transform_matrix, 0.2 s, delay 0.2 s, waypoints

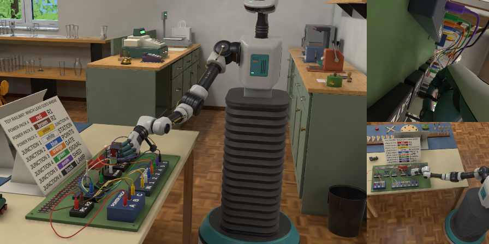R 696 -527 814, 52 -73 -44, 82 57 1, 0, tips 18 36 106, 18 56 108, 7 45 62, -10 43 56, -22 42 51. Base. Camera 2238 28 1416, -95 -18 -26, -19 98 2
matrix: -0.249 0.818 0.518 0.696 0.363 0.575 -0.733 -0.527 -0.898 0.006 -0.440 0.814; gripper: 0.000; thumb: 0.018 0.036 0.106; index: 0.018 0.056 0.108; middle: 0.007 0.045 0.062; ring: -0.010 0.043 0.056; little: -0.022 0.042 0.051
base: 0.000 0.000 0.000

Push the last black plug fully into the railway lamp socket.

matrix: -0.260 0.818 0.513 0.694 0.368 0.575 -0.731 -0.526 -0.893 -0.001 -0.450 0.798; thumb: 0.021 0.051 0.097; index: 0.023 0.041 0.097; middle: 0.007 0.045 0.063; ring: -0.010 0.044 0.055; little: -0.021 0.042 0.051
